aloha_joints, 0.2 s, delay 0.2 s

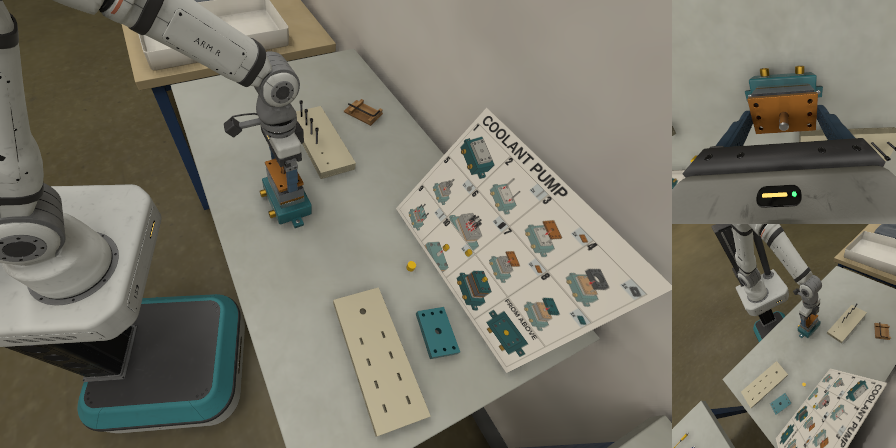R joints -23 19 115 0 46 1, 484 177 112, 0 0 -100, -36 93 0, 92. Torso joints 485. Base. Camera 526 -362 693, 9 56 -83, 100 -8 5
[-0.394, 0.325, 2.003, 0.001, 0.810, 0.021, 0.83, 0.485, 0.000, 0.000, 0.000]

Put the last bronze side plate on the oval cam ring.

[-0.394, 0.336, 2.016, 0.001, 0.786, 0.030, 0.74, 0.485, 0.000, 0.000, 0.000]
